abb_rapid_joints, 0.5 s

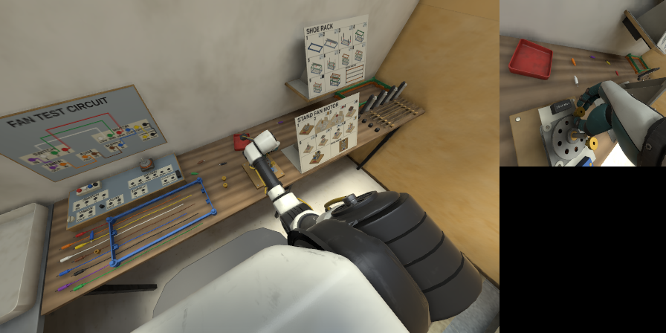R joints 13 10 86 -17 -75 51, 487 -372 892, 0 1 -100, 65 -76 -1, 22, tips 15 29 124, 24 65 125, 6 66 125, -10 41 57, -22 41 52. Torso joints 459. Base. Head -29 55. Camera 53 -37 1553, 50 -28 -82, -49 -87 0
MoveAbsJ [12.6,10.3,86.4,-17.3,-74.8,50.5], vmax, fine, tool0;
g_MoveTo 21.6;
Set_thumb [15.1,28.9,124.1];
Set_index [24.1,65.2,125.2];
Set_middle [5.9,65.9,125.2];
Set_ring [-9.6,40.6,57.3];
Set_little [-21.7,41.0,51.6];
Set_torso [459.0];
Set_base [0.0,0.0,0.0];
Set_head [-29.1,54.9];

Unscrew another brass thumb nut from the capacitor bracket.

MoveAbsJ [32.6,4.0,55.6,-32.1,-100.2,106.5], vmax, fine, tool0;
g_MoveTo 23.2;
Set_thumb [15.1,27.8,124.0];
Set_index [24.1,66.2,125.2];
Set_middle [5.9,66.4,125.3];
Set_ring [-9.5,39.8,64.0];
Set_little [-20.9,39.1,58.3];
Set_base [-0.2,0.1,0.0];
